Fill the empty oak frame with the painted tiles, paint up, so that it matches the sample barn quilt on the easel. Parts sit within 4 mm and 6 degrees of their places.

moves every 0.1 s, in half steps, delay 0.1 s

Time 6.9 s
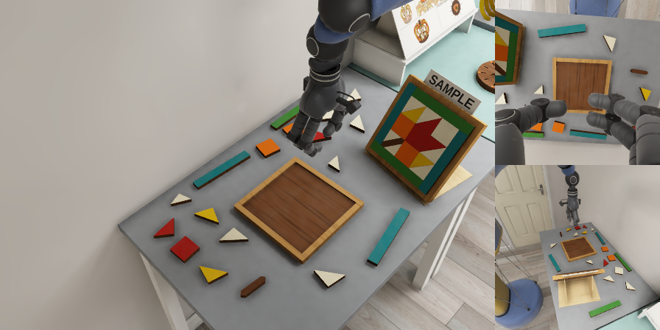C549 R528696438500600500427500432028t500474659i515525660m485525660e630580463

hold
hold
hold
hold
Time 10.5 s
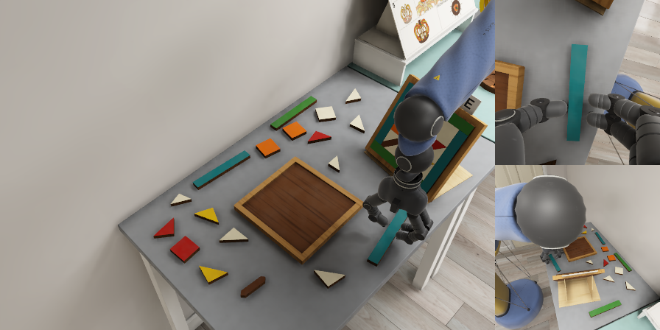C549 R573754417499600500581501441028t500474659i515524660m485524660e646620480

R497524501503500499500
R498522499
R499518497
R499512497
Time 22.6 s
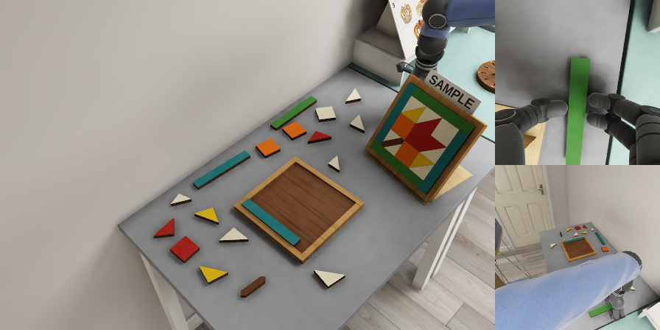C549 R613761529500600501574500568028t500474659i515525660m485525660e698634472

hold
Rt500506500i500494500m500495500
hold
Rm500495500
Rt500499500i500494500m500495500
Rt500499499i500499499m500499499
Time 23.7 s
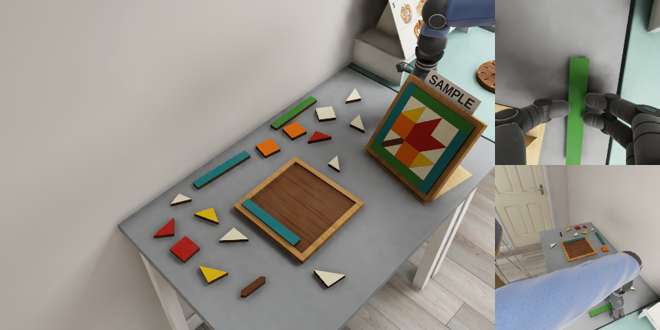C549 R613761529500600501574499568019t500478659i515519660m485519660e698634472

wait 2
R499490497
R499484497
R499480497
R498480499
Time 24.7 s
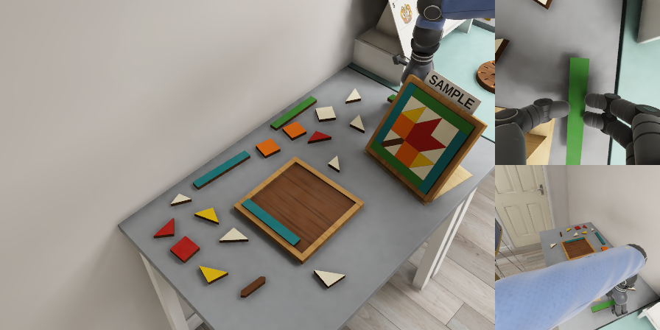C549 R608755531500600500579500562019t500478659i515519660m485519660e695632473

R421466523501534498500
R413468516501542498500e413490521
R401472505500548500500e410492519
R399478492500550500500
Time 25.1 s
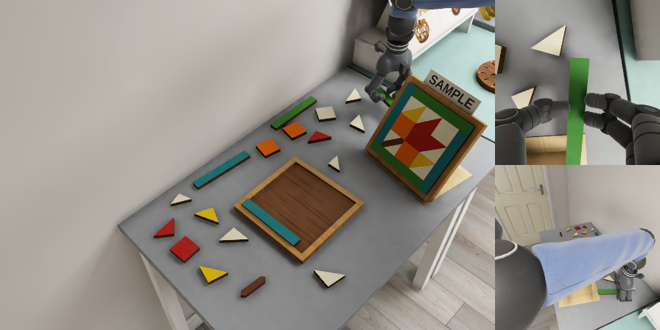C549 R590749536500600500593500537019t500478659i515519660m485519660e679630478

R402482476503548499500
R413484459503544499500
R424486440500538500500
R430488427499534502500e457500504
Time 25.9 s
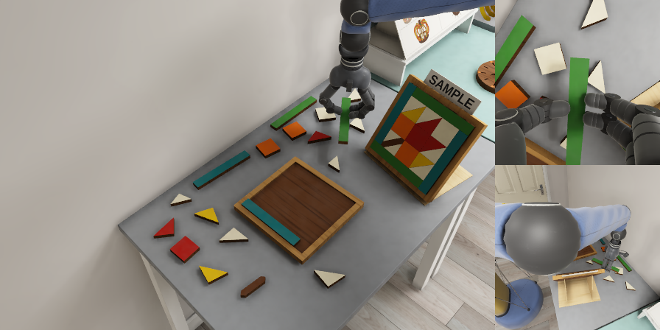C549 R556745511501600501598500480019t500478659i515519660m485519660e656626480

R467498395497522501500m500496498
R471500391497522501500
R471502386497522501500e473490499
R472502384498522499500e467478498
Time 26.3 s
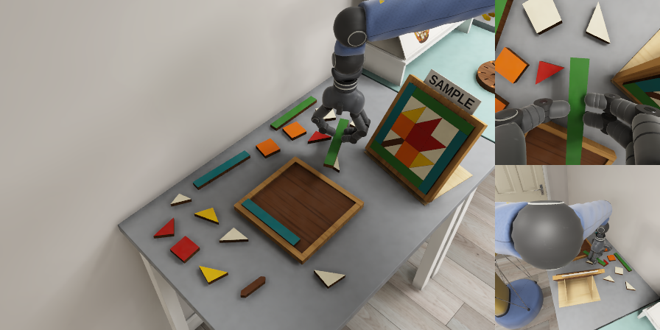C549 R549746488500600500593500462019t500478659i515519660m485519660e653627481

R475502384498522499500e466494500
R477504385497522501500e468508501
R476506386497522501500e459512500
R475508384498522499500e452514501
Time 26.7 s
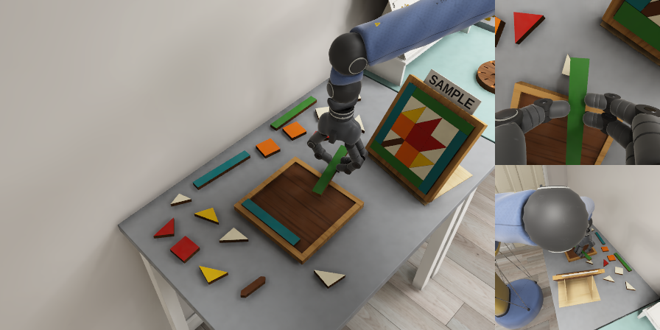C549 R543747462500600500585500447019t500478659i515519660m485519660e645624480

R476512386498522499500e444516499
R476516386497522501500e446518498
R479516402499518502500
R485518419498514499500
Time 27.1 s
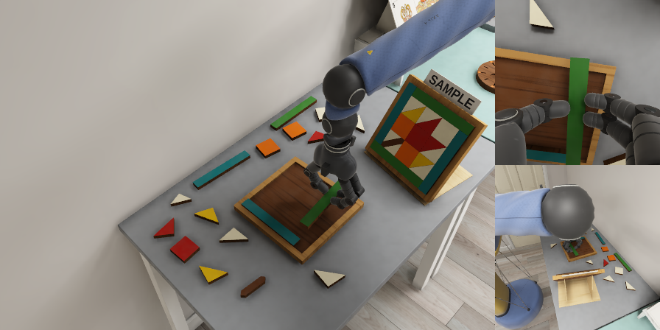C549 R538751438499600500575501434019t500478659i515519660m485519660e632626480

R489514441498510499500
R493510459497508501500
R498504478
R499498493500500500500
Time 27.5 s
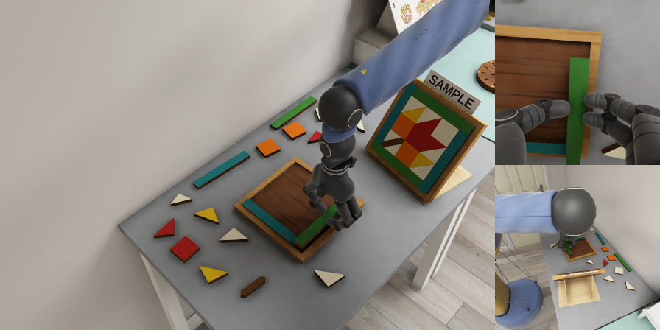C549 R535754427500600499569500428019t500478659i515519660m485519660e623630479

R499496497
R499496497500500500500
R499498497
R499502497
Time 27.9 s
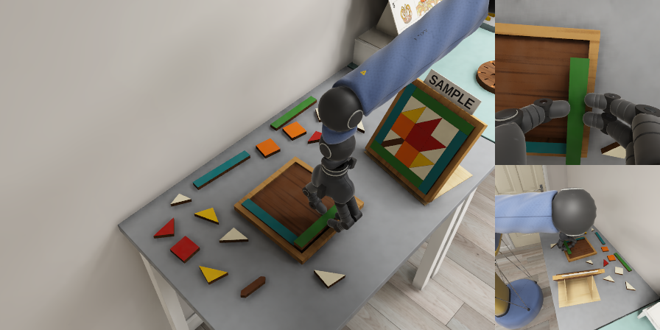C549 R535754427500600499570500428019t500478659i515519660m485519660e622630479

R499506497502500501500
R501506498
R501508498
R499508497
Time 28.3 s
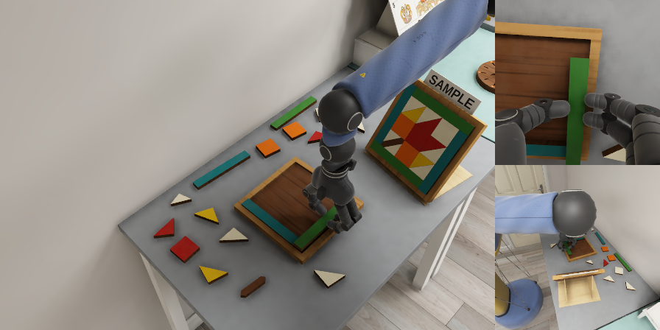C549 R535756427499600500570501428019t500478659i515519660m485519660e622631479

R499508497t500504499i500498500m500495497
R500506496
R500504496
R500502496
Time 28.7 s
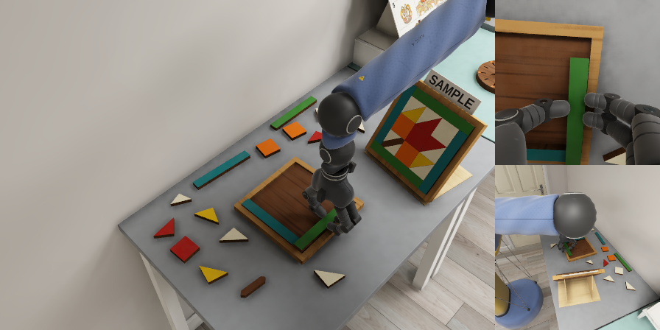C549 R535758427499600500570501428019t500478659i515519660m485519660e622633479

R500500496
hold
hold
R500492496
R500484496e503488499
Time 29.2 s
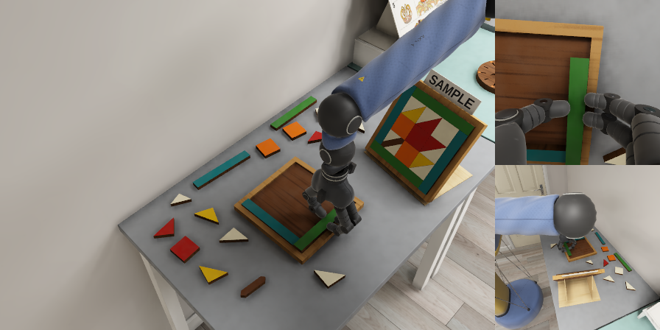C549 R535758427499600500570501428019t500478659i515519660m485519660e621633479

R499478497
R499478497
R501486498
hold
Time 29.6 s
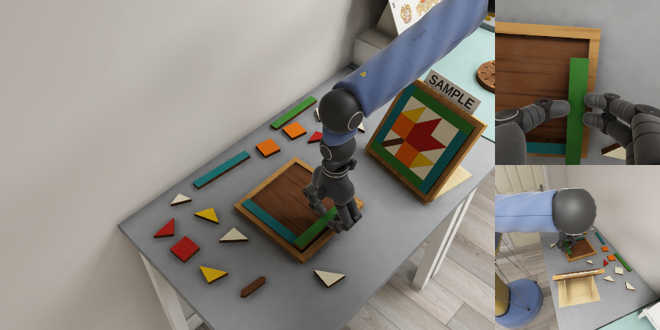C549 R535754426499600500570501428019t500478660i515519660m485519660e622630479

R499496497
hold
hold
R501502498503498499500
R503504499505498498500
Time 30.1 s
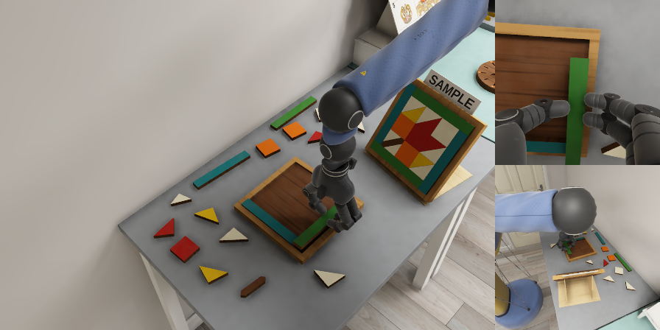C549 R535754427499600500570501428019t500478660i515519660m485519660e622629479

R501504498505500498500
hold
R501504498
R501506498
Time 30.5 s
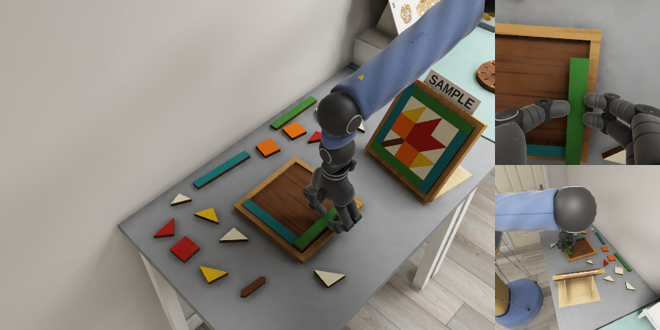C549 R535755427500600503570502429019t500478660i515519660m485519660e619630478

R499508497
R500506496
R500506496
R500504496
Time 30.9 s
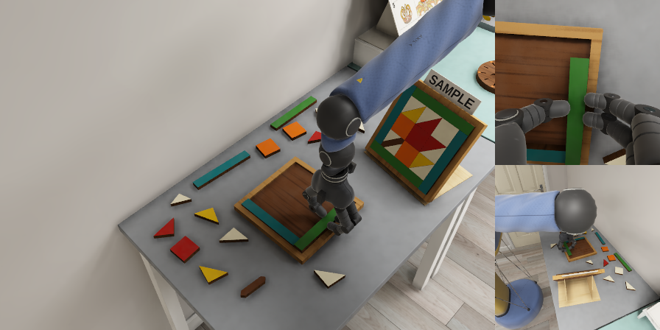C549 R535757427500600503570502429019t500478660i515519660m485519660e619631478

hold
R500498496
R500498496
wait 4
R500498496
hold
hold
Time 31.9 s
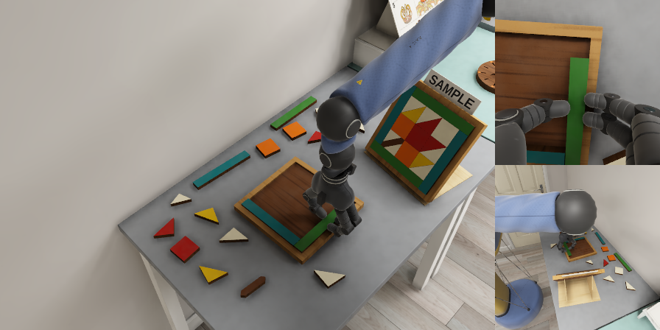C549 R536758426500600503570502429019t500478660i515519660m485519660e619632478

Rt500504497i500499500m500496498
hold
Rt500503498m500497499
Rt500501500m500499500
Rt500499500i500501500m500501500
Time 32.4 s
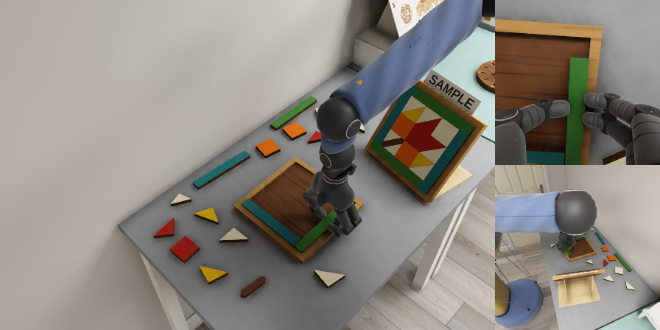C549 R536758426500600503570502429019t500478659i515519661m485519660e619632478

Rt500498500i500502500m500502500
Rt500496500i500504500m500504500
Rt500498500i500504500
hold
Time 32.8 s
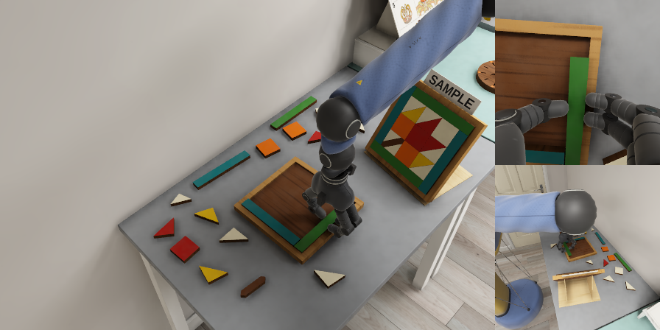C549 R535758426500600503570502429024t500475659i515521661m485521660e619632478

hold
Rt500501499
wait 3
R499486497t500499500i500501499m500502500
R499476502500502500500
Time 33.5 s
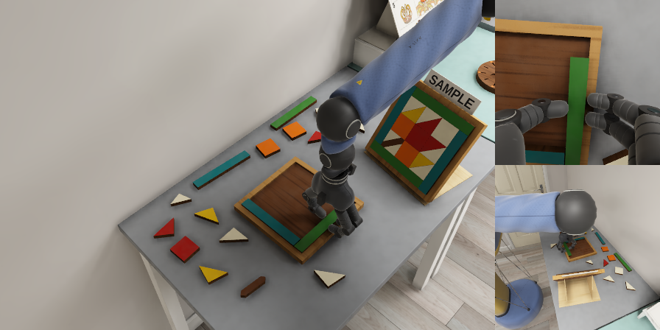C549 R535758426500600503570502429025t500475658i515523661m485523660e619632478

R495466518500512500500
R488462539500526500500i500501500e521472500
R480462565500542500500e515450494
R477470583501552498500e514460496
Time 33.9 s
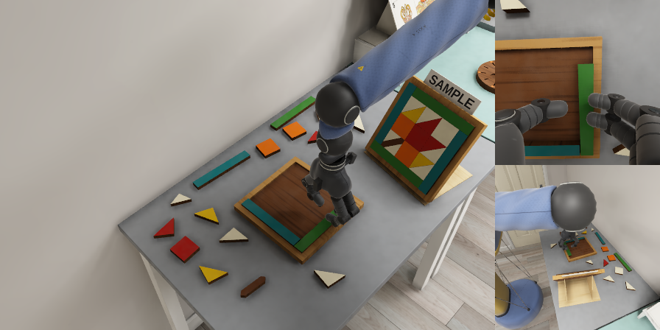C549 R534751433500600503559502420027t500475658i515524660m485525660e621627478

R471480598500562500500e513490501
R470494604500568500500e513512505
R469496611500570500500e509516505
R468498612502572501500
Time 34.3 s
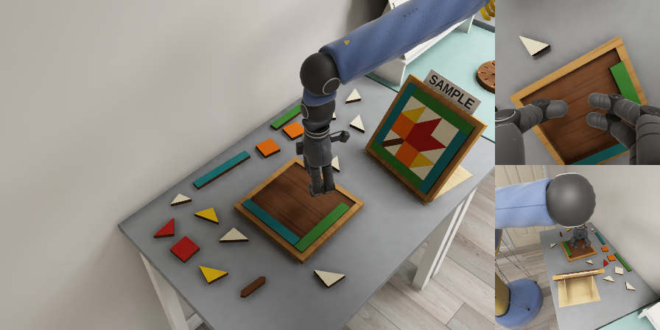C549 R527748455502600501515501401028t500475658i515525660m485525660e624623478

R468496612503572499500
R469496611503572499500e477504496
R470496609502570501500e470490493
R467496610504570502500e469506494
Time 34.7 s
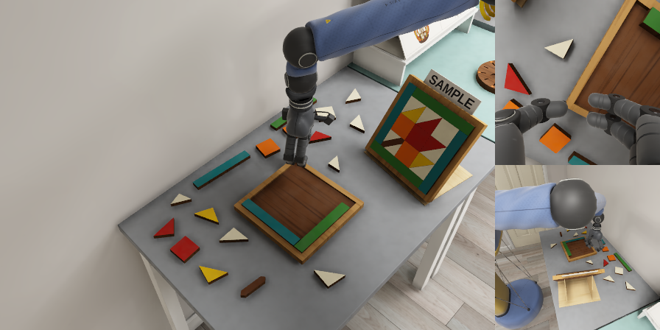C549 R521748480502600499460500408028t500475658i515525660m485525660e622625478

R468498612504572500500e462524495
R470500609504570500500
R475506596504560500500
R478514577502550501500
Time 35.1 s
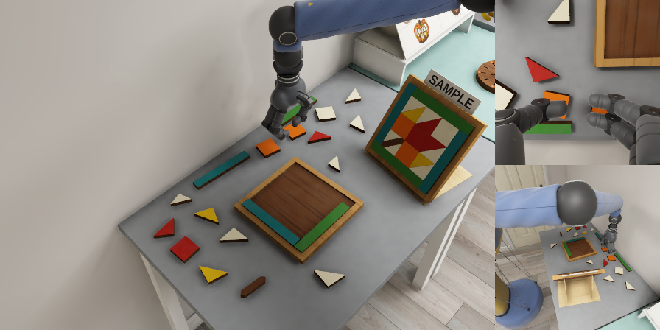C549 R514748505502600499419501441028t500475658i515525660m485525660e614628477

R484514555504538502500
R488508534504524500500
R494502515504512500500
R497498501
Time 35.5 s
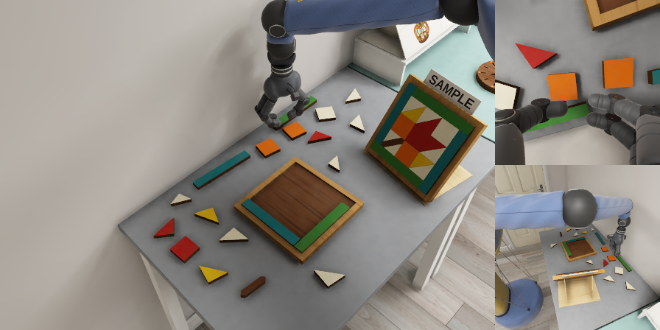C549 R511751517501600499407501464028t500475658i515525660m485525660e607634475

hold
hold
Rm500492503
Rm500494503
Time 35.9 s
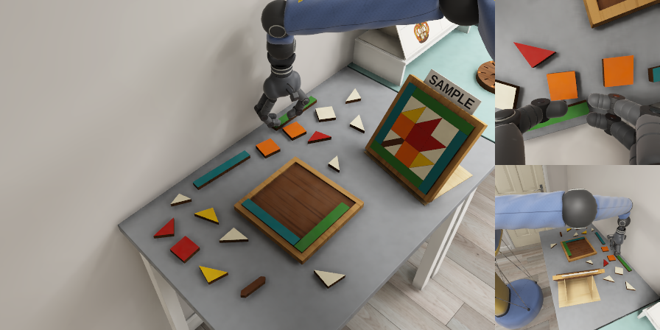C549 R511751517501600500407501464027t500475658i515525660m485524660e607634475

Rm500496504
Rm500502504
Rm500503504
Rm500504504
Rm500504504
Rm500504504
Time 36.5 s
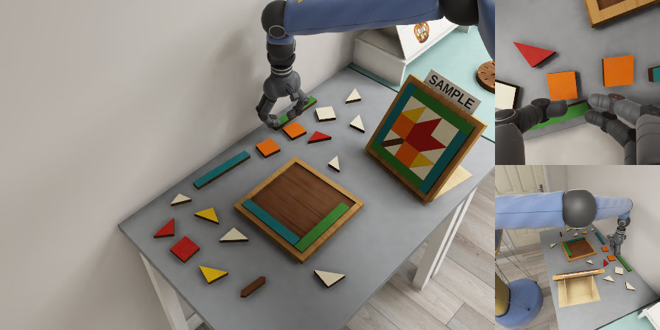C549 R511751517501600500407501464027t500474658i515525660m485523667e607634475

Rm500504504
Rm500505504
Rm500505504
Rm500505504
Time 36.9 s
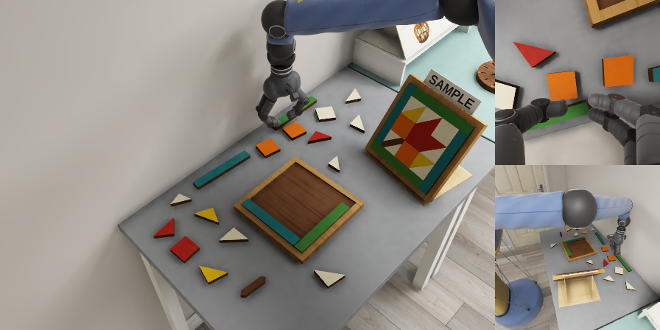C549 R511751517501600500407501464030t500474658i515525660m485529673e607634475

R501498498m500505503
R501504498m500505503
R500514496502500501500
R500520496
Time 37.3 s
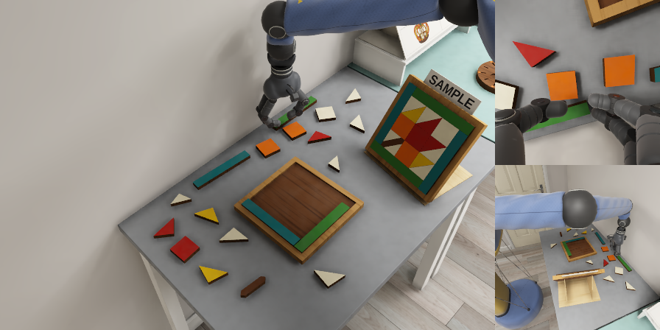C549 R511752517501600500407501464033t500474658i515525660m485535677e607635475

R500520496
R499516497
R501510498e492506498
R506502501e500502500
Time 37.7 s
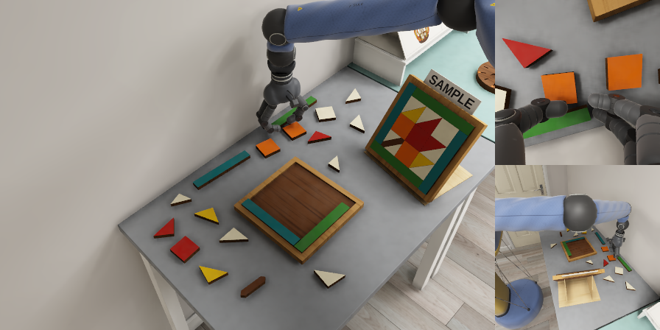C549 R510757517501600500407501464034t500474658i515525660m485537678e607638476

R512496507
R517496514
R523496520
R529496523
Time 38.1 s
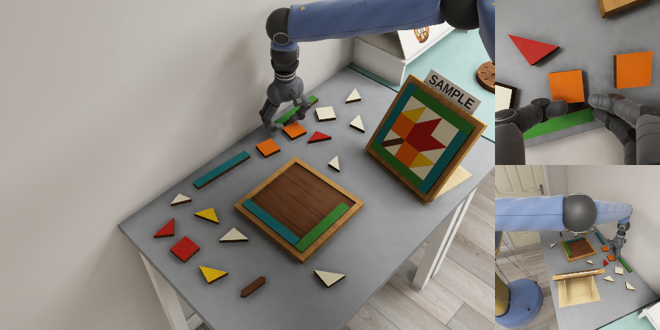C549 R513757520501600501407501464034t500474658i515525660m485537678e608637476

R530496524
R529496525
R529496525
R532498525
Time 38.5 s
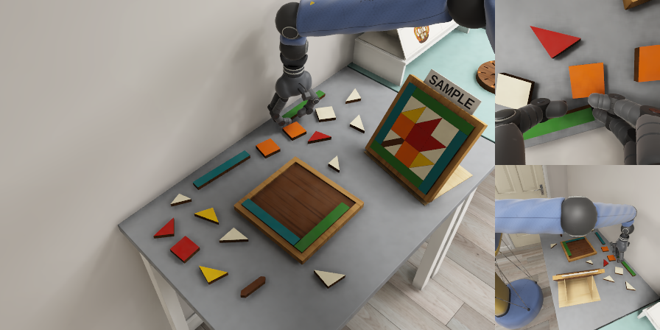C549 R520757526501600500407501464034t500474658i515525660m485537678e612638477

R532498525502500501500
R531496526
R531496526e506500501
R527496522500500500500
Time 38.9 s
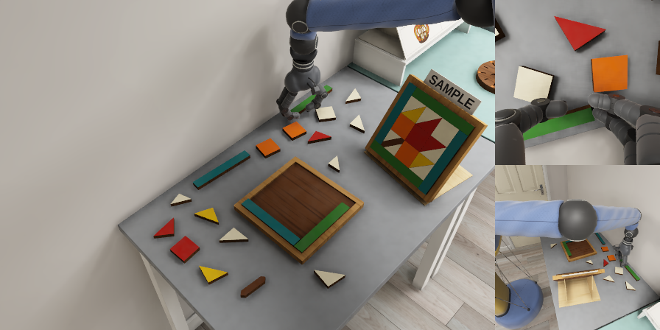C549 R527758532500600501407500464034t500474658i515525660m485537678e617638479

R521496516
R515496510
R511496506
R504490500
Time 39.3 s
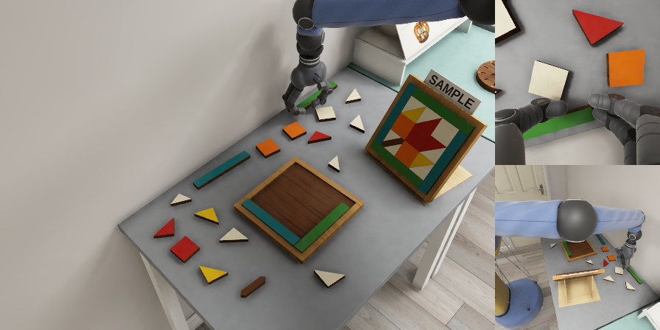C549 R531757536500600501407500464034t500474658i515525660m485537678e620637479

R499482497
R498472495
R498464495
R500474496
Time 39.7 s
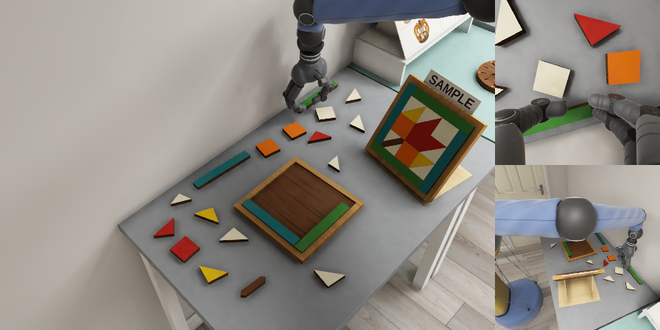C549 R531754536500600501407500464034t500474658i515525660m485537678e620635479

R499488497
hold
hold
R510482510502494501500
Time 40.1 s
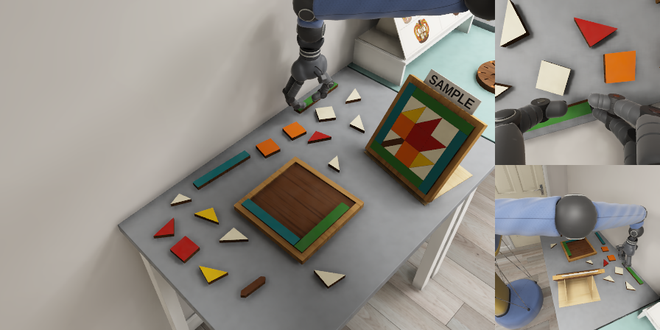C549 R531752536500600501407500464034t500474658i515525660m485537678e621634479

R523468529504490502500
R537474545505484503500
R543490558507480504500
R552496572508476507500e525502505
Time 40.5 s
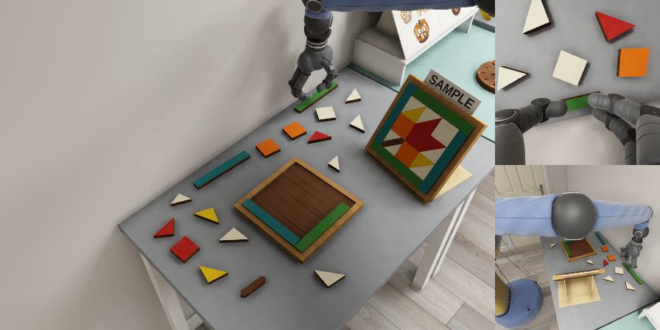C549 R537748544498600503411500455034t500474658i515525660m485537678e624632479

R556496576510474508500
R558498577510472508500
R558504577510472508500
R552510567508476507500
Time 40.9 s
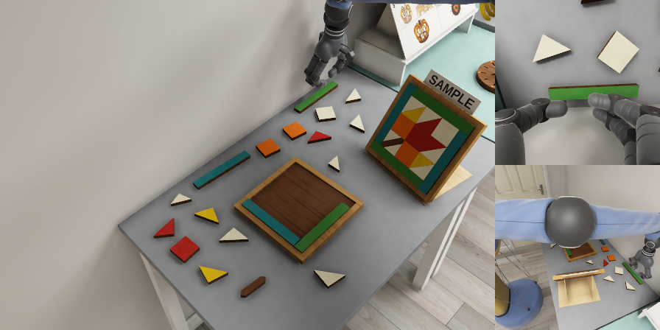C549 R549748562492599508422498437034t500474658i515525660m485537678e632631480

R543514555506482506500
R531512540506486506500e501534503
R520506525505490503500e501530503
R510502510e495522502
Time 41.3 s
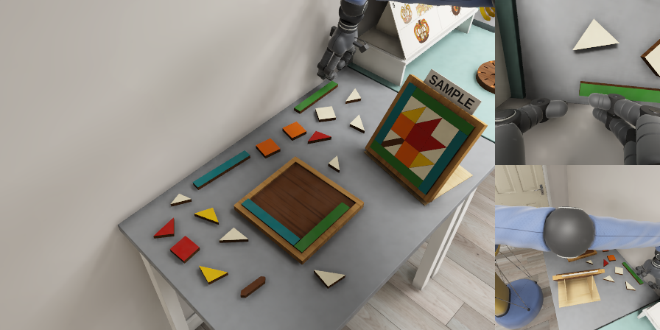C549 R557751574487599510431498427034t500474658i515525660m485537678e636636481

hold
hold
hold
hold
R501504498
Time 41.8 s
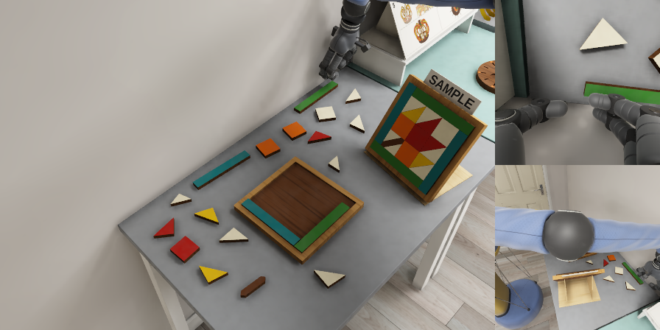C549 R558752575486598511432499427034t500474658i515525660m485537678e637637481

R501512498
R499518497
R500520496
R500516496
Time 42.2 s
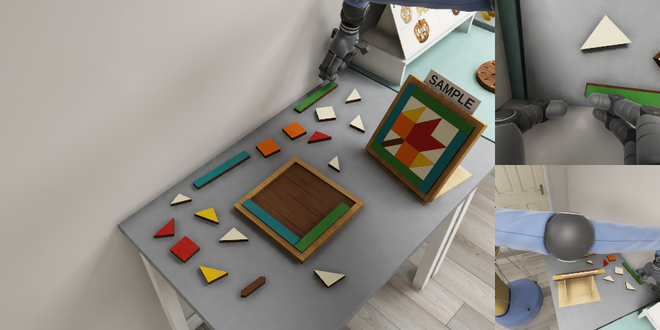C549 R558755575486598511432498427034t500474658i515525660m485537678e636639481

R503508495
R508502490
R514498483
R519494478
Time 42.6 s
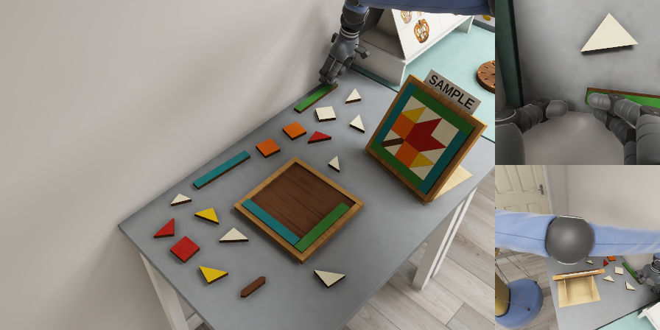C549 R559758575487599511432499427034t500474658i515525660m485537678e637640482

R524494477
R519496478
R513496484
R503490490
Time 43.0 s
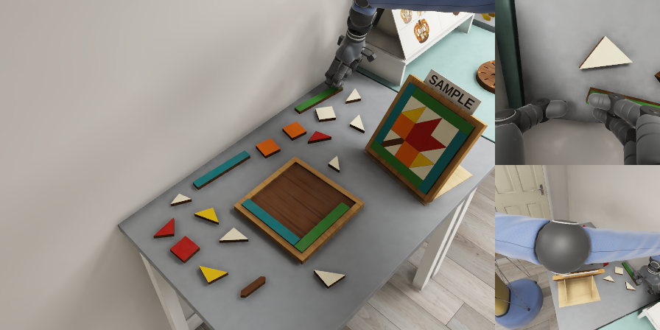C549 R563758571486598511432499427034t500474658i515525660m485537678e646639482

R499482497
R498470499
R501464498
R501474498
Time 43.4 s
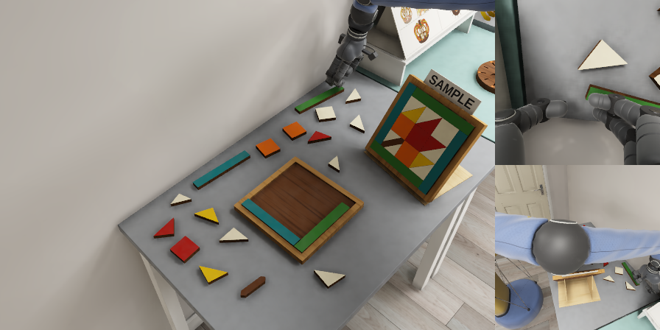C549 R563755570486598511432499427034t500474658i515525660m485537678e647637482

hold
R499498497
hold
R500494496498502499500
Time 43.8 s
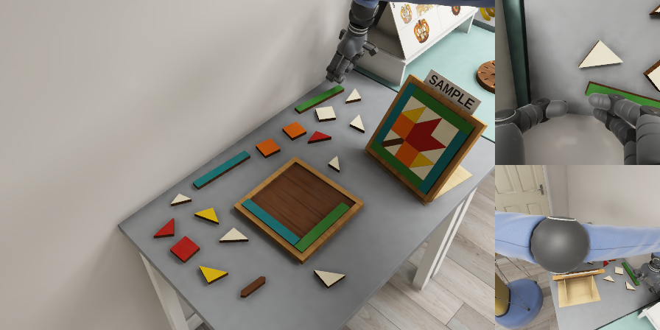C549 R563752570486598511432499427034t500474658i515525660m485537678e647636482

R500488496493508492500
R499482497488516484500
R496490495486518481500
R497498494486514483500
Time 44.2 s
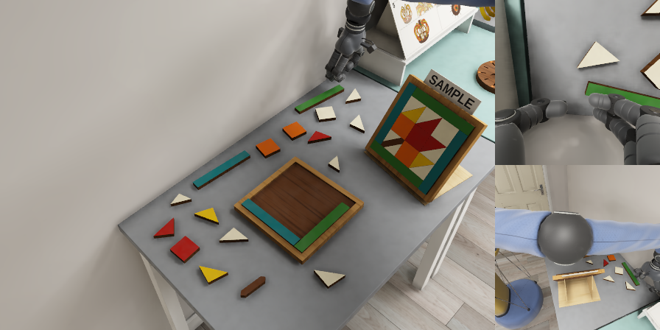C549 R563751570492599506427499431034t500474658i515525660m485537678e638636481

R497500494494508490500
hold
hold
hold
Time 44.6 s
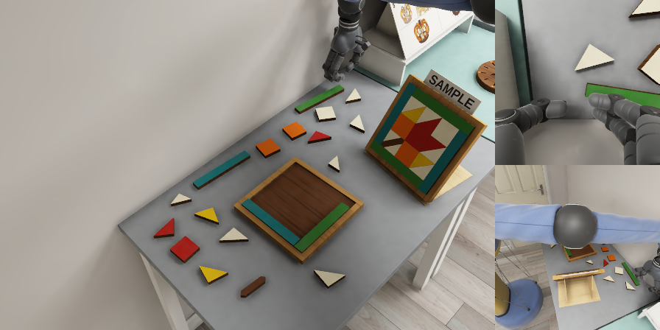C549 R563751570500600501423500436034t500474658i515525660m485537678e626638480

hold
hold
R500504496498500499500
R500512496
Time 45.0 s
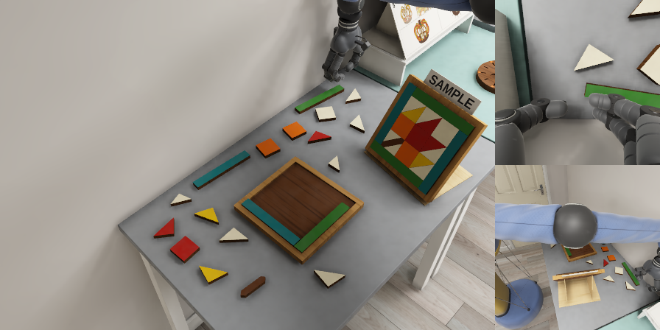C549 R563751570500600501423501436034t500474658i515525660m485537678e625638480

R498520495
R498520495
R500514496
R501508494
